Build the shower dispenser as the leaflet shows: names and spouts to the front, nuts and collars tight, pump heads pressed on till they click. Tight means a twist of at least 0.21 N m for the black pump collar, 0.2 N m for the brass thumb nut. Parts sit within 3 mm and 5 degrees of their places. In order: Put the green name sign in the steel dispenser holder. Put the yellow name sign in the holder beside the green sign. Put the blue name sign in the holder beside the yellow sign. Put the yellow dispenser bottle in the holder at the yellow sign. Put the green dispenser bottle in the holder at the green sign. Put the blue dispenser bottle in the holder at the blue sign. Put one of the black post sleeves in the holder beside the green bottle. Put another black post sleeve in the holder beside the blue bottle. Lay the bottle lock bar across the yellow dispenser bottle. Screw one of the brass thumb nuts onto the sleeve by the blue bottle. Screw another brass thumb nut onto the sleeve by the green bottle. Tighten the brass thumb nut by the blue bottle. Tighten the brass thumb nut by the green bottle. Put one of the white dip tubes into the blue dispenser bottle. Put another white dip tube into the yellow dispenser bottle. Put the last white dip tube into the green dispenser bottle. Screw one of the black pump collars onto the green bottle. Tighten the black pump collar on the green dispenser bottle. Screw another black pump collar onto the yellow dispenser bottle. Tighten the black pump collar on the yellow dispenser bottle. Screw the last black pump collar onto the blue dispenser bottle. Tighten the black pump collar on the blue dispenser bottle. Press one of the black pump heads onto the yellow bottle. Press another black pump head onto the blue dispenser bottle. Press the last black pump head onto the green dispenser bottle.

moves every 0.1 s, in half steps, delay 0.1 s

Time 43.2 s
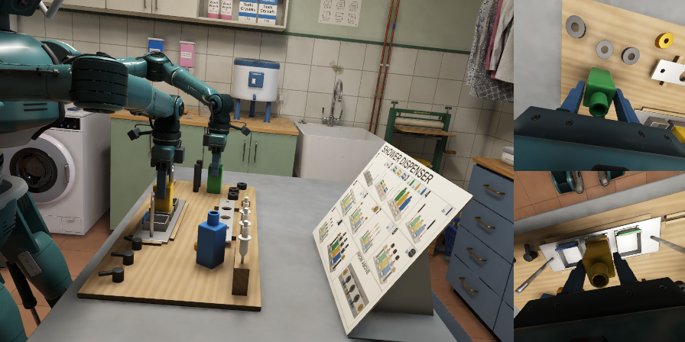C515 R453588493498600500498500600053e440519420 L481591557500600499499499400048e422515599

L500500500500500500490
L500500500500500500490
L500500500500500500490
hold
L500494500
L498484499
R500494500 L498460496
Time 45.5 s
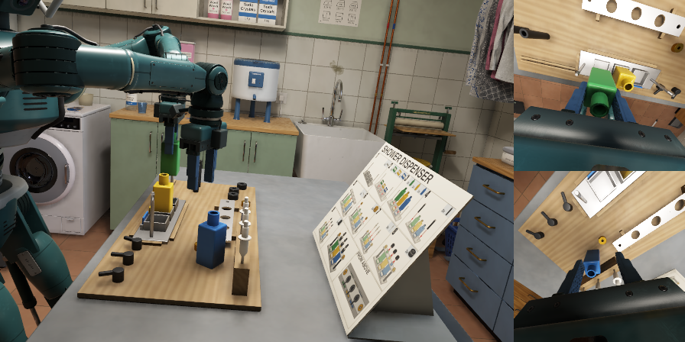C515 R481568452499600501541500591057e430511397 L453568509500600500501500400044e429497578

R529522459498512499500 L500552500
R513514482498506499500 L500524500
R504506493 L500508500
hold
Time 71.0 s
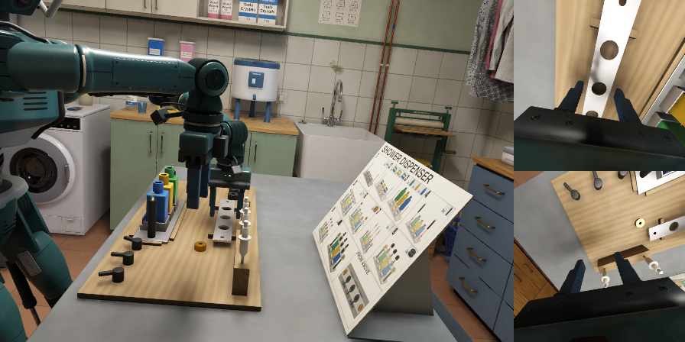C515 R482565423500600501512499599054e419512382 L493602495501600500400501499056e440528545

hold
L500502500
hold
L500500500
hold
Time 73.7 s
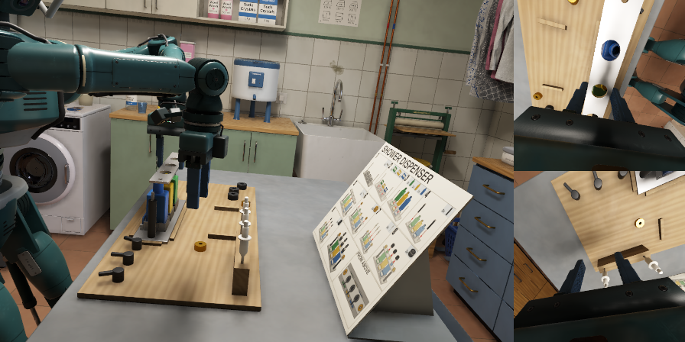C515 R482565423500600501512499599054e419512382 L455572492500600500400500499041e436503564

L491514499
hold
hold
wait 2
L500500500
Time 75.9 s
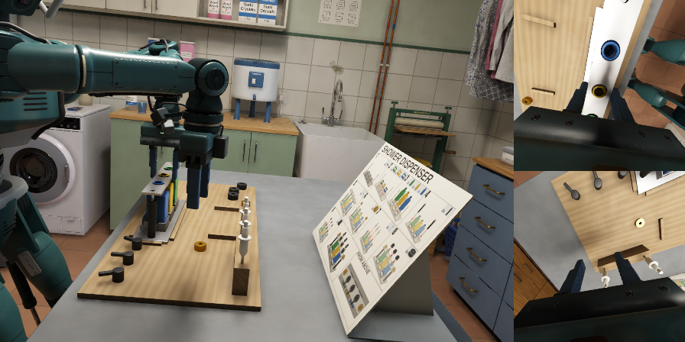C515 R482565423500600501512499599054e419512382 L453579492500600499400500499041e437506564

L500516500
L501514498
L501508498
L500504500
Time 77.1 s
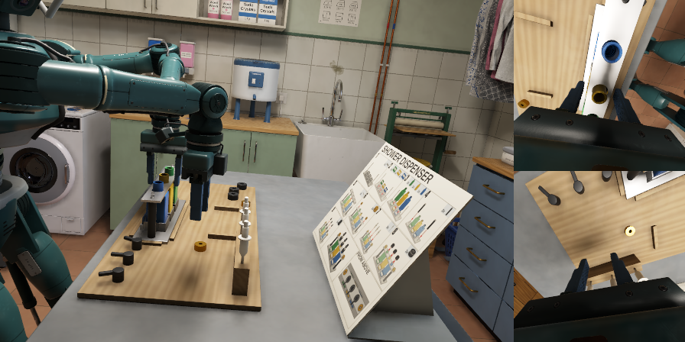C515 R482578436499600500512500599040e424516387 L453582492500600499400500499053e437508563

R500582588e538530554 L508450507500496500500
R499576576 L518434513500492500500
R499556553 L540442530500484500500e486468520
R498534527 L562464548500476500500e490486524
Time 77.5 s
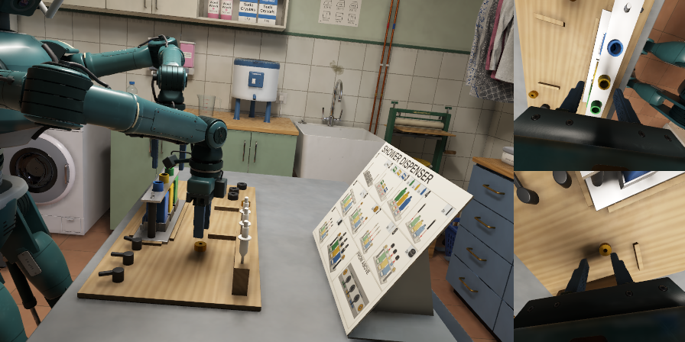C515 R482595454499600500512500599040e433523399 L456571494501600499400501494053e436504565

R498516511 L582482562500468500500e494502526
R501504503 L592498568500464500500e498510520
R502500501500500500500 L592518568500464500500
L585536564502466501500
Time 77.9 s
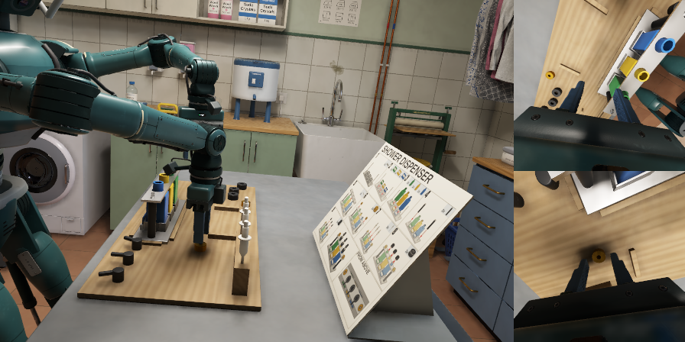C515 R482598457499600500513500599040e434525401 L475568507501600499405500470053e434503571

L580556561502468501500
L574572555501470498500
L573580554501472498500
L571582553501472498500
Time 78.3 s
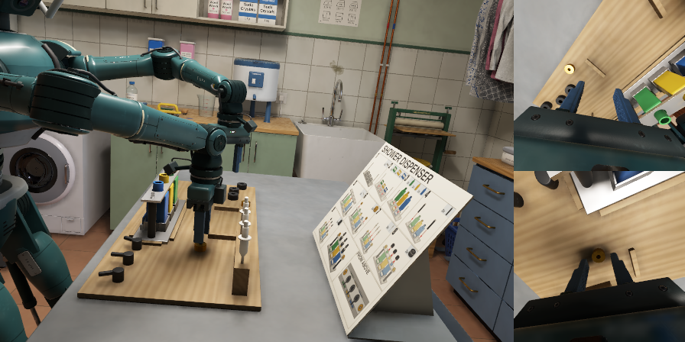C515 R482598457499600500513500599040e434525402 L492581520500600499414500448053e436511570

L563580546501474498500
L555572537501478498500
L539552525501486498500
L521532512499494497500
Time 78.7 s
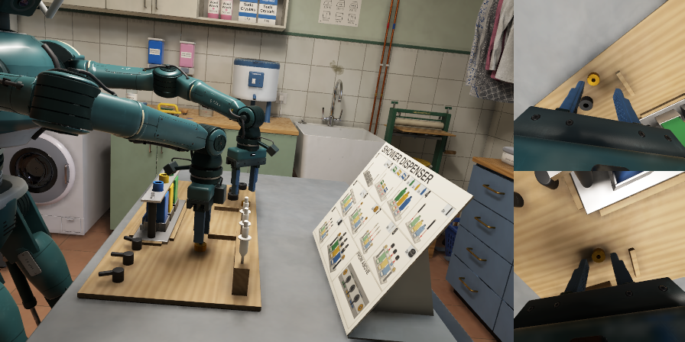C515 R482598457499600500513500599040e434525402 L505597530500600500425500434053e439524564

L510516503499498497500
hold
hold
hold
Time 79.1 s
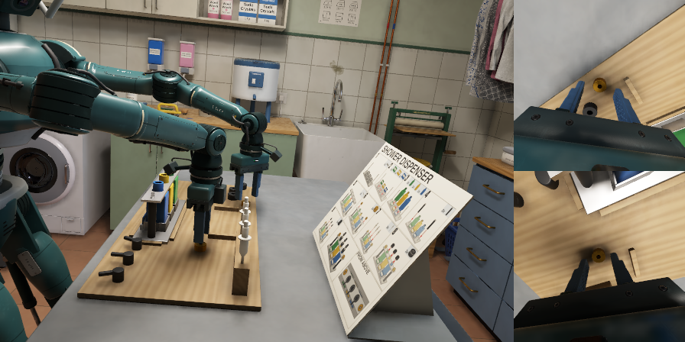C515 R482598457499600500513500599040e434525402 L507600531501600500426500432053e439528561

hold
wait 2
R499506497 L498504499499500502487
R499514497 L497512501
R500522500 L500522500
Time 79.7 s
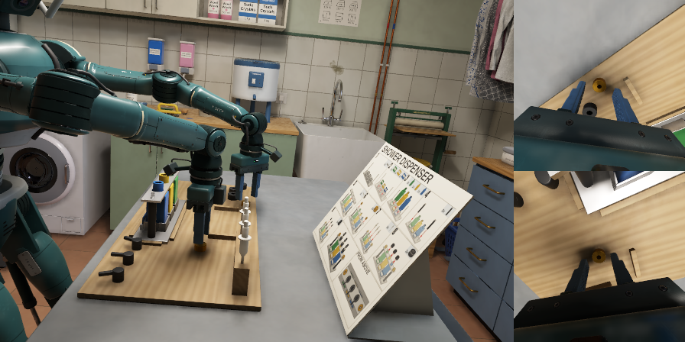C515 R482599456499600500513500599040e434525402 L506600531500600499426500432046e439528561

R500526500 L500526500
R500524500500502500500 L498522499
R500516500 L500512500
R500506500 L502506501
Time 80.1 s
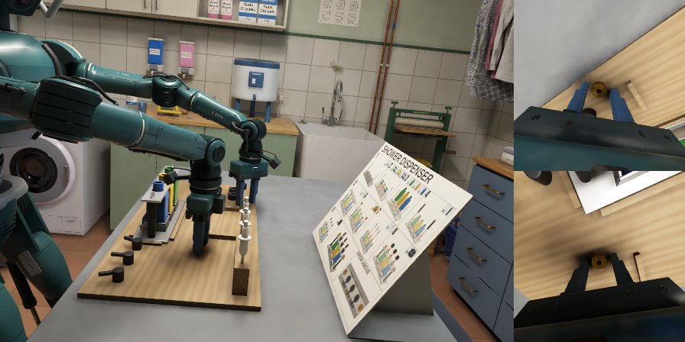C515 R482604456499600500514500599040e434528402 L506605531500600499426499432040e439531560

hold
hold
hold
R500500500500500500460 L500500500500500500460
hold
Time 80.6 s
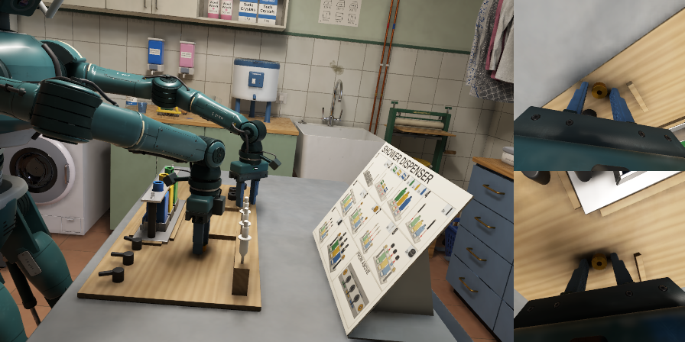C515 R482604456499600500514500599040e434528402 L506606531500600499426500433040e439531560

hold
hold
hold
hold
R500494500 L497494501
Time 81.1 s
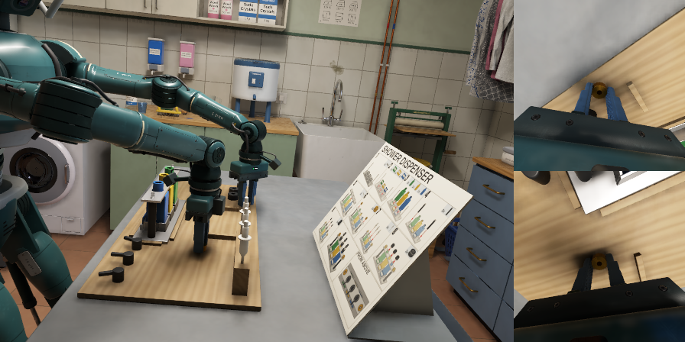C515 R482604456499600500514500599025e434528402 L506605531500600499426500432026e439531560

R498484499500498500500 L497484501
R495464501500494500500 L497462501500494500500
R489438503500490500500 L492434498500488500500
R484414504500484500500 L486408496500484500500
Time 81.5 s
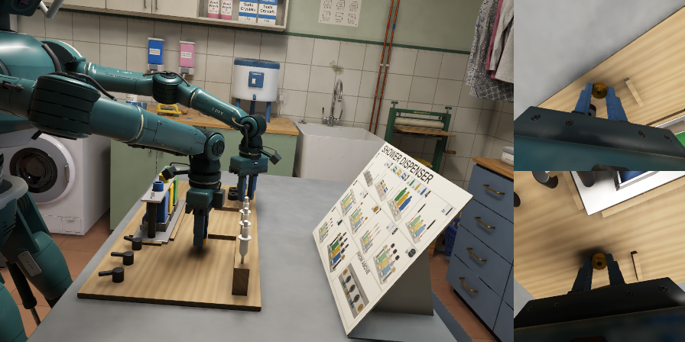C515 R481599456499600500511500599025e434526401 L506600531500600499428500430025e439529562

R478396506500478500500 L479390497500478500500
R474392505499474502500 L474392497501470503500
R471392506499472502500 L468400495501462503500e484432523
R464408507500464500500 L457424494501450503500
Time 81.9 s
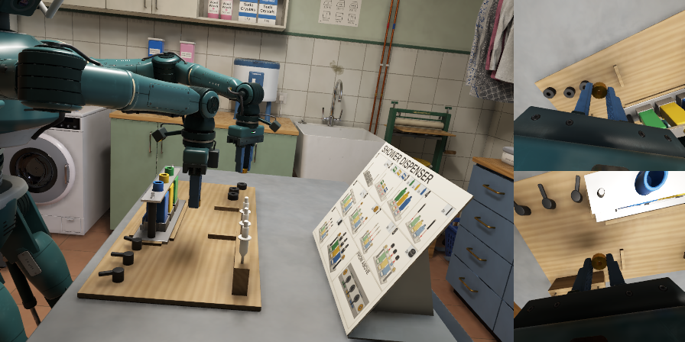C515 R476577457500600500493500600025e432517398 L501577530500600499443500418025e437515568

R450430510500450500500 L444452493500432500500
R435460515499436502500 L433478488500418500500
R425492517499424502500e487490483 L426492487502408501500
R430522517502428501500 L424498488501404503500
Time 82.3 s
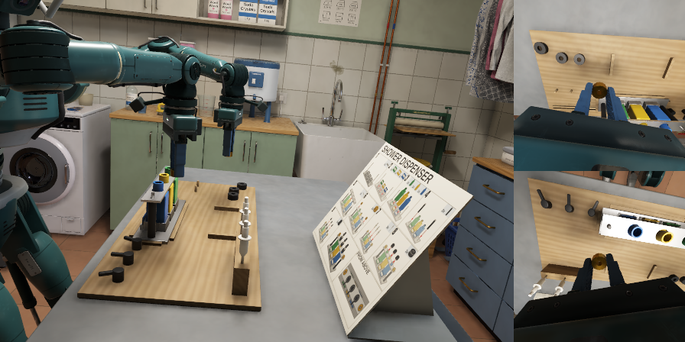C515 R464564460500600500453500588025e428510394 L488568528501600500493500400025e432504577

R445542512502446501500 L422500487499402502500
R463546508501464503500 L422500487500402500500e473462522
R482534503499482502500 L422500487502402501500e473458514
R495520501500492500500 L422500487501402503500
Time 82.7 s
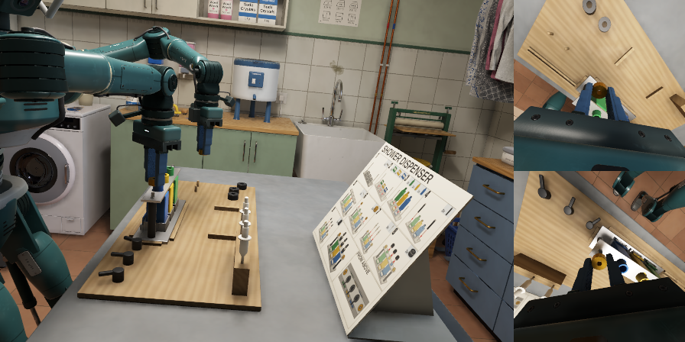C515 R453572462499600500424499565025e427513392 L471568526501600500561499421025e427497583

L424504488499404502500
L434512489500418500500
L449524491502436501500
L469528493501460503500
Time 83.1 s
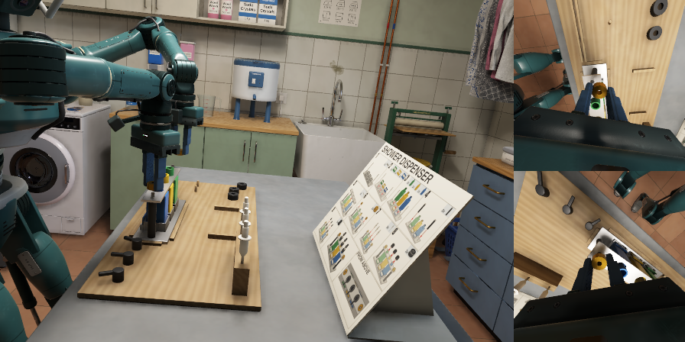C515 R453574462499600500423499564025e427514392 L456570523500600500597500474025e422490585

L488526497499482502500
L496518500500494500500
hold
hold
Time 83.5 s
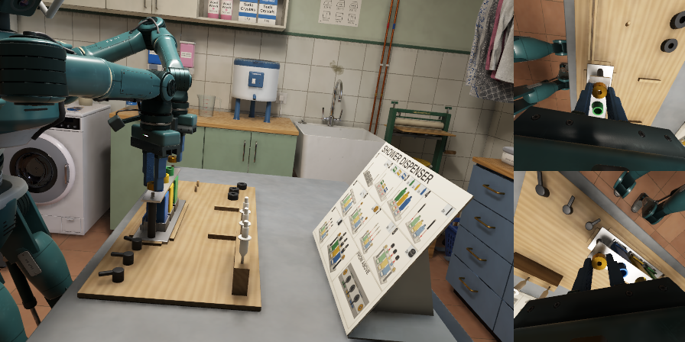C515 R453574462499600500423499564025e427514392 L453575523499600500599501488025e422490585

hold
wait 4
R500502500 L503502499
R500506500 L503506499498500499500
R498510499 L501510498
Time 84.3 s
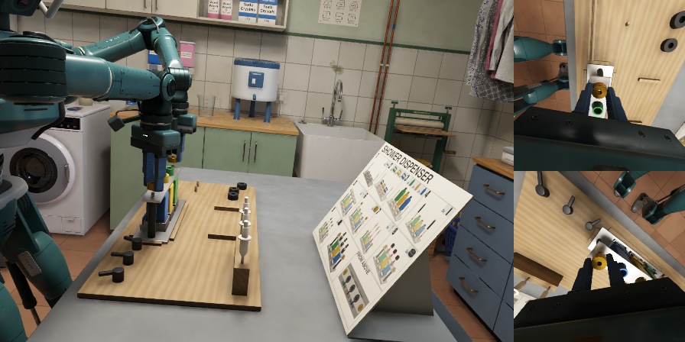C515 R453574462499600500423499564025e427514392 L453575522500600500599500487025e422490584

R498512499 L501512498
R500514500 L501514498
R500514500 L500516500
R500514500 L500516500499500497500
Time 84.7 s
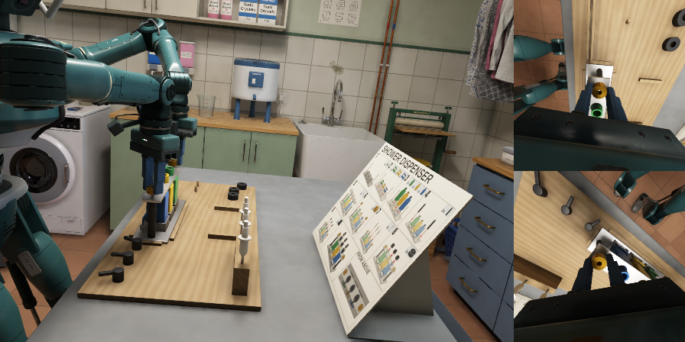C515 R453576462499600500423499564025e428515392 L453577522500600499599500487025e423491584

R500510500498506499500 L500510500499504497500
R500504500500534500500 L501504498500532500500
R500504500500566500500 L501504498500566500500e504510505
R500504500500594500500 L501504498500594500500
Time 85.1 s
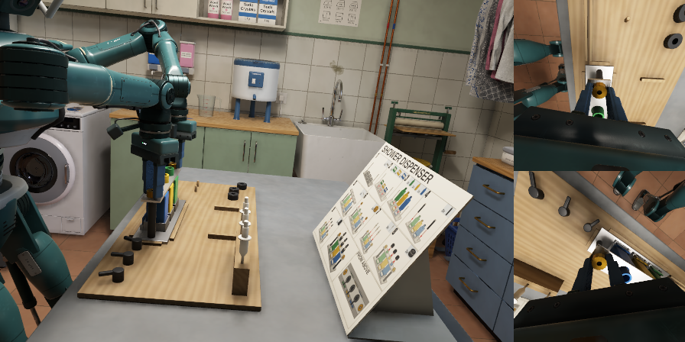C515 R453578462500600500430500572025e428516392 L453579522501600499598499478025e424492584

R500504500500612500500e501492503 L501504498499612502500
R500504500500620500500 L501504498499620502500
R499504502503618499500 L501504498499618502500
R499504502503620499500e498494499 L501504498499620502500e503518506
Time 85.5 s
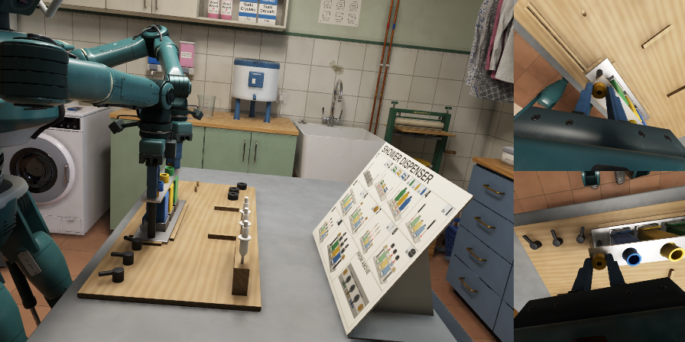C515 R453578462500600500500500600025e428515392 L453579522500600499554499416025e425496586

R499504502503620499500 L501504498500620500500
R499504502502618501500 L501504498500618500500
R499504502502618501500e501492505 L501504498499618502500
R499504502501618498500 L503504499499620502500
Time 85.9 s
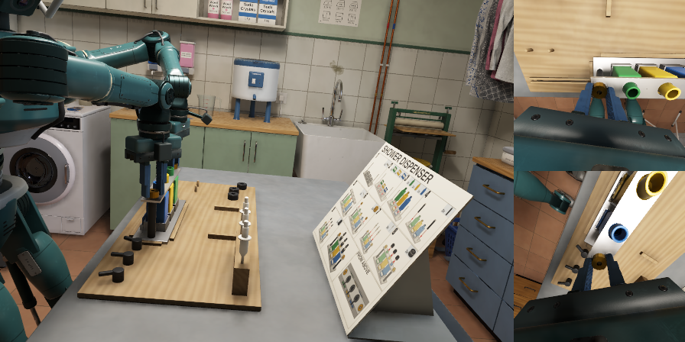C515 R453578462500600499578500563025e428514392 L453579522499600500469500405025e425500588

R499504502501620498500 L503504499499622502500e502514504
R499504502503620499500 L503504499497620501500
R499504502503620499500e499492502 L503502499497620501500
R499504502501620498500 L503502499500620500500
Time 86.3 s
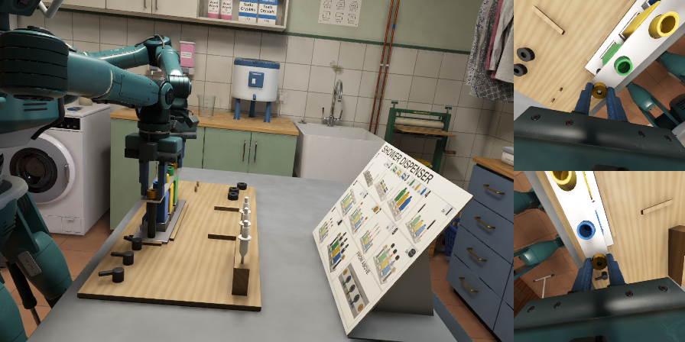C515 R453578462500600499598499479025e428512393 L453579522500600501407500464025e426503589

R499504502500618500500 L503502499500618500500e501512505
R499504502500618500500 L503502499499618502500
R499504502501620498500 L503502499499620502500e501508503
R499504502501620498500e500488504 L503502499499620502500
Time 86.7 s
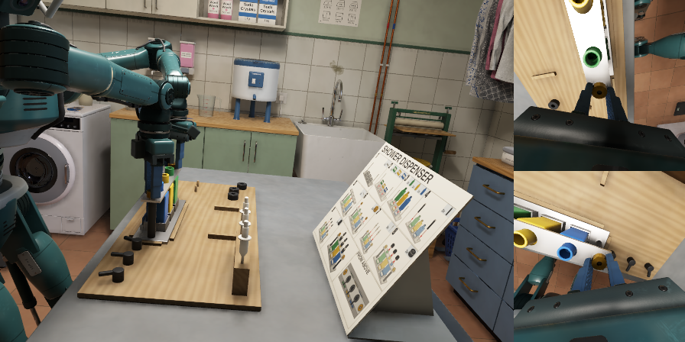C515 R453578462500600499546499411025e428510393 L453579522501600501413500549025e426506590

R499504502502620501500 L503502499500620500500
R499504502502620501500 L503502499500620500500
R499504502502620501500e500490504 L503502499500620500500
R499502502502618501500 L503502499500618500500
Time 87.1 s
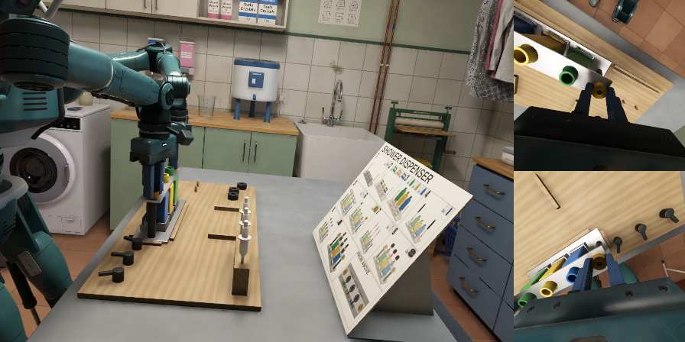C515 R453578462500600499460499409025e428508394 L453579522501600500483500599025e426509591

R499502502502616501500 L503502499499618502500e501510503
R499502502502604501500 L503502499499604502500
R499502502503584499500 L503502499498584499500
R499502502500548500500 L503502499498548499500
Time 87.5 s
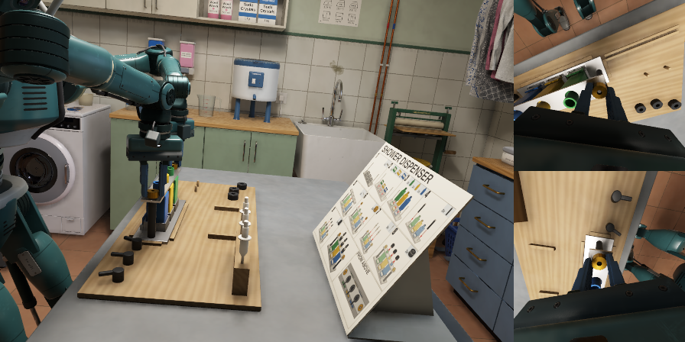C515 R453579462499600499405499469025e427506394 L453579522501600500562500578025e426511592

R499502502500516500500 L503502499500518500500
hold
hold
R499504502500500500510 L503502499500500500510
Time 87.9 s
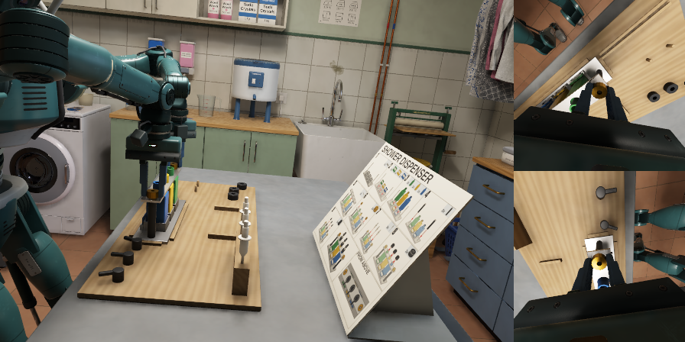C515 R453579462499600499400499490025e427506394 L453579522501600499578500563025e426511592

hold
hold
R500498500
R500498500500494500500 L500500500500496500500
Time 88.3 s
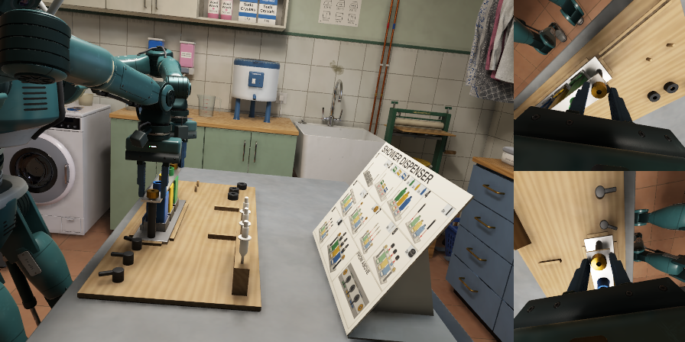C515 R453579462499600499400499491035e428506395 L454580522501600499578500563035e426512592

R500500500500472500500 L500500500500474500500e499490497
R500500500500446500500 L500500500500446500500
R501500498500416500500e499504497 L500498500500416500500
R501500498500394500500 L500500500500394500500
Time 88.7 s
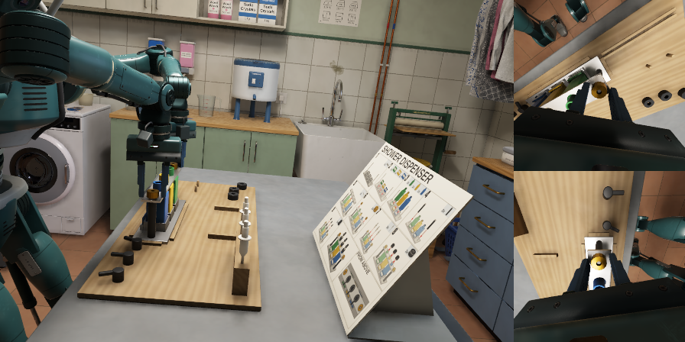C515 R453579463499600500405499470035e427506394 L454580522501600499563500577035e426510591

R500500500500388500500 L500500500500386500500
R500500500500384500500 L500500500500384500500e500488496
R500500500500382500500 L500500500501384498500
R500500500500384500500 L499500502501384498500
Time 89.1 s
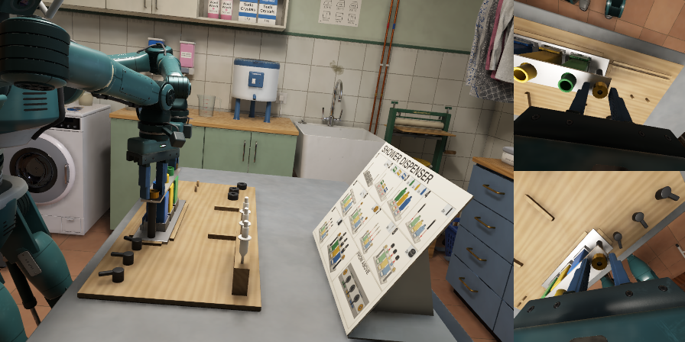C515 R453579462500600499457499410035e428508394 L454580522501600500486500599035e426509591

R501500498498386499500e499504497 L500500500500384500500e499490497
R501500498498384499500 L500500500500384500500
R500498500500382500500 L498500499500384500500
R500500500500384500500 L500500500500384500500e498486496
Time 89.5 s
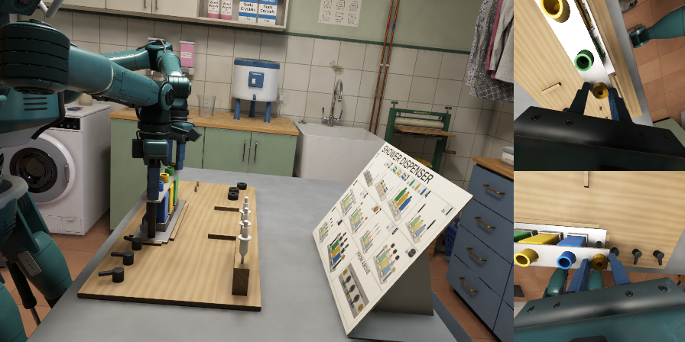C515 R453579462500600499542499409035e428510393 L454580522500600501415500553035e426506590

R500500500500384500500 L500500500500384500500
R500500500500386500500e500502500 L498500499500384500500
R500500500500384500500 L500500500500384500500
R500500500499382502500 L499500502500384500500
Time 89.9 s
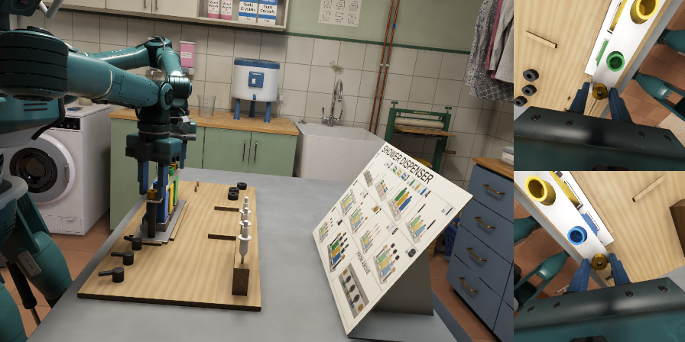C515 R453579462501600500596499473035e428512392 L453580522499600500405500469035e426504589

R501500498497384501500 L500500500500384500500e497482494
R500500500500384500500 L500500500501384498500
R500498500500384500500 L498500499501384498500
R500500500500384500500e500502500 L498500499500384500500
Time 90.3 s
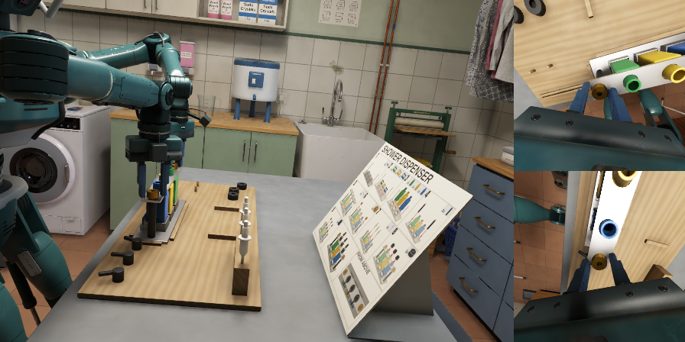C515 R453579462500600500582500557035e428514392 L453580522499600500462499407035e425500588

R500500500500384500500 L500500500500384500500
R500500500500388500500 L502500501501388498500
R501500498497406501500 L500500500501406498500e496480491
R501500498498430499500 L500500500500430500500
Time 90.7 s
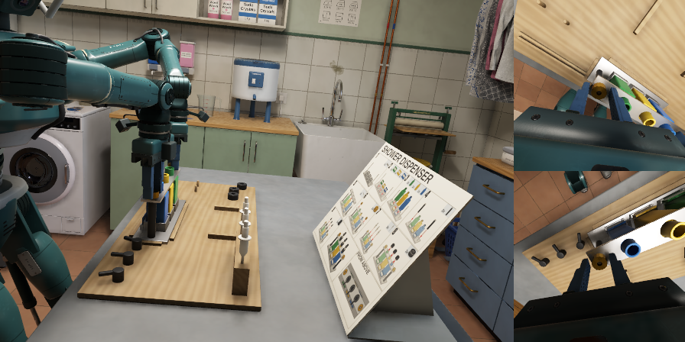C515 R453578462500600500510500599035e428515392 L453580522500600499546499411035e425497587

R500500500500460500500 L500500500500460500500
hold
hold
hold
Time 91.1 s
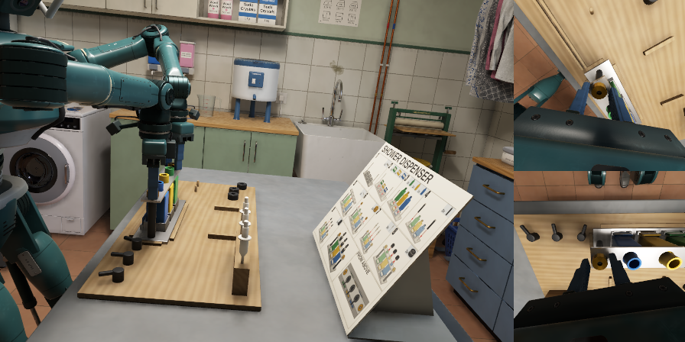C515 R453578462500600500476500597035e428516392 L453580522501600499573499432035e424495586

R500500500500500500465 L500498500500500500464
hold
hold
hold
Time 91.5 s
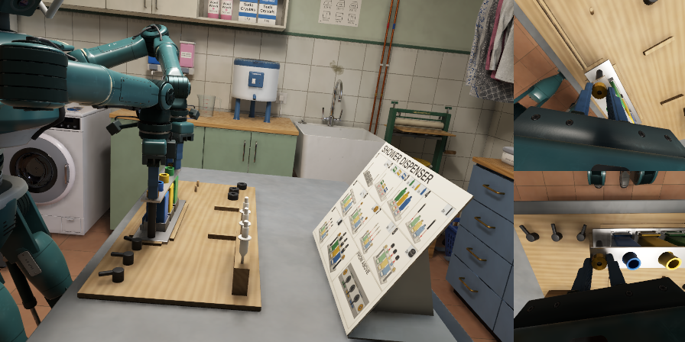C515 R453578462500600500476500597026e428516392 L453580522501600499573499432026e424495586

R501500498500516500500 L501500498500516500500
R501500498500542500500 L501500498498540499500
R500500500500570500500e501492503 L501500498498570499500
R500500500500596500500 L501500498500598500500
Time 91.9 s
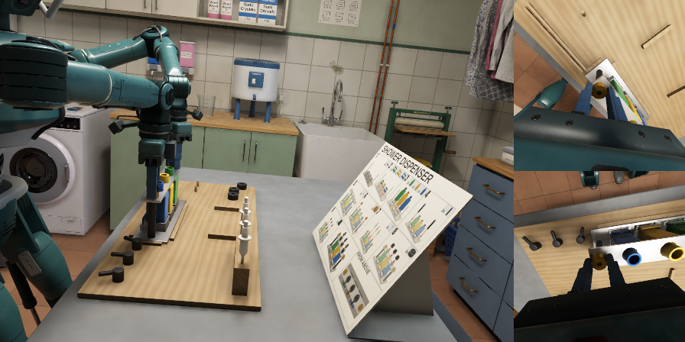C515 R453578462500600500497500600026e428516392 L453580522501600499558499418026e425496586

R500500500500612500500 L501500498499612502500
R500500500500616500500e499492502 L501500498499616502500e503516506
R500500500500616500500 L501500498500616500500
R500500500501618498500 L501500498498618499500
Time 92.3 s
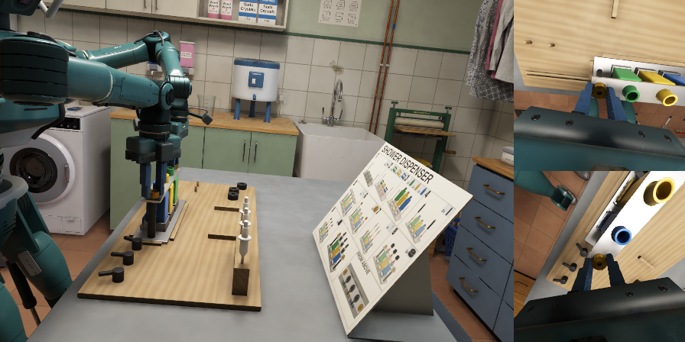C515 R453578462500600500571500570026e428514392 L453580522499600500479499402026e425500588

R500500500501618498500e498490499 L501502498498618499500
R500500500501618498500 L501502498500618500500
R500500500501618498500 L500502500500618500500e502510501
R500500500501618498500e499492502 L500502500499620502500
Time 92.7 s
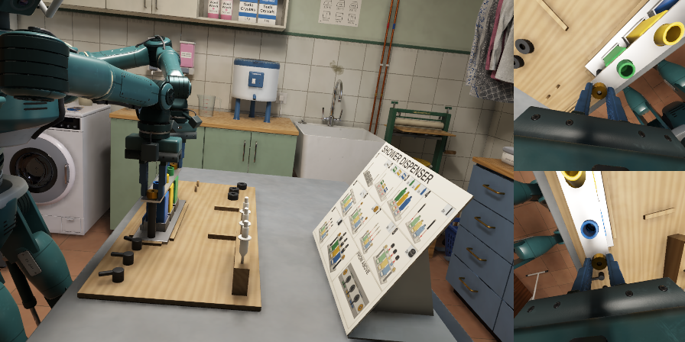C515 R453579462500600499599500489026e428512392 L453580522500600500411500454026e426503589

R500500500501616498500 L500502500499616502500
R500502500501616498500e499490502 L500502500500616500500
R498502499500618500500 L500502500500618500500
R498502499500616500500 L502502501500616500500
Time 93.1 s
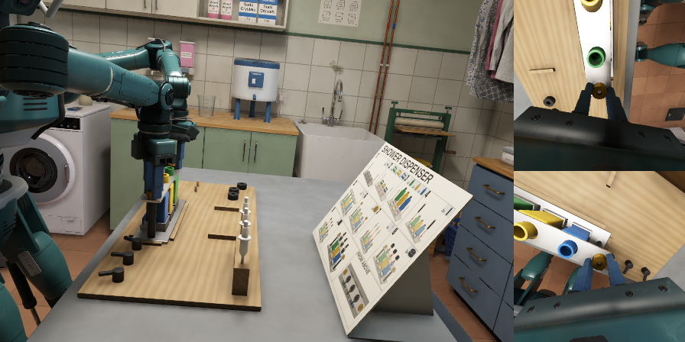C515 R453579462500600499555499416026e428511393 L453580522500600501408500540026e426506590

R498502499500618500500e499490502 L502502501500618500500e501508503
R498502499500616500500 L502502501500616500500
R498502499502616501500 L503502499500616500500
R498502499502618501500e498488503 L503502499500618500500
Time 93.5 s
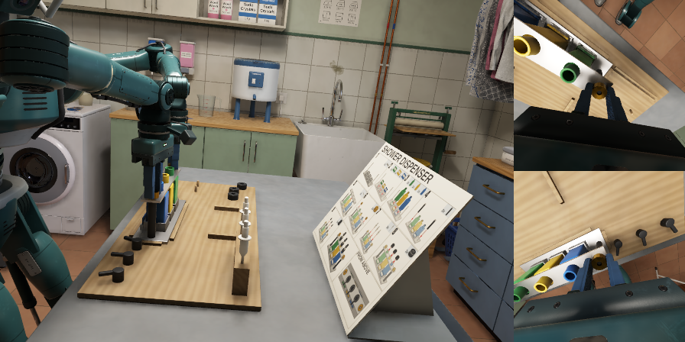C515 R453579462500600499471499404026e428509393 L453580522501600500472500596026e426508591

R498502499502618501500 L503502499500618500500e500508504
R498502499502616501500 L501502498499616502500
R498502499501606503500 L501502498499606502500
R497502501499584502500 L501502498500584500500
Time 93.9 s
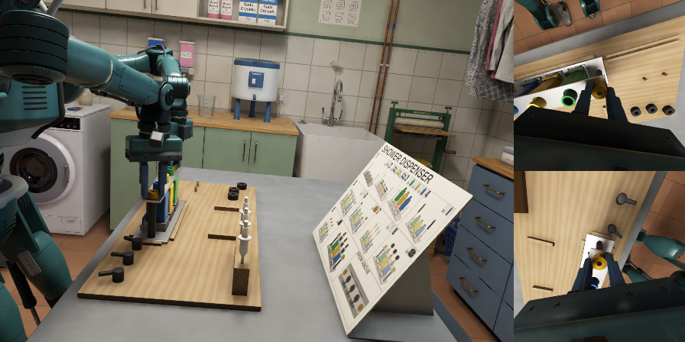C515 R453579462500600500408500461026e427506394 L453580522501600499555500583026e426510592

R498502499500554500500 L501502498498554499500e498502503
R498502499500524500500 L501502498498524499500
hold
L501500498500500500500
